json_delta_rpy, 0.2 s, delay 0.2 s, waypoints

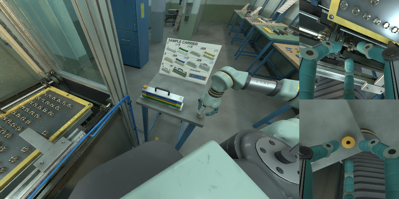R 260 -464 55, 0 1 -100, -94 34 0, 40, tips 0 -28 146, 24 14 146, -24 14 146. L 349 470 226, 0 0 -100, 100 2 0, 32, tips 0 24 147, 21 -12 147, -20 -12 147. Base. Head -27 47. Camera 94 -36 532, 61 -31 -73, -45 -89 0

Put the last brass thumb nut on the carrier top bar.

{"right": {"position": {"x": -1.5, "y": -0.6, "z": -2.7}, "rotation": {"roll": -0.1, "pitch": 0.0, "yaw": 0.6}, "thumb": {"thumb_x": 0.0, "thumb_y": -0.1, "thumb_z": 0.0}, "index": {"index_x": 0.0, "index_y": 0.1, "index_z": 0.0}, "middle": {"middle_x": -0.5, "middle_y": 0.8, "middle_z": 0.0}}, "left": {"position": {"x": -0.3, "y": 0.2, "z": 0.0}, "rotation": {"roll": 0.2, "pitch": -0.1, "yaw": 0.0}, "index": {"index_x": 0.0, "index_y": 0.1, "index_z": 0.0}, "middle": {"middle_x": 0.5, "middle_y": 0.5, "middle_z": -0.8}}, "base": {"forward": -0.1, "left": 0.1, "turn_left": 0.0}}
